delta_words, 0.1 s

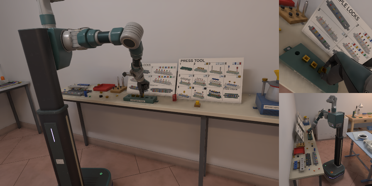R -10 403 1202, 2 100 0, 35 0 94, 5, tips 16 32 124, 16 59 126, 6 45 63, -10 43 56, -22 41 50. Base. Camera 457, -2 31 95, 100 8 0

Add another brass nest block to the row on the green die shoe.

R down 4 close 5t501512496i502487496m500500500r500499501l500500500 B500500500
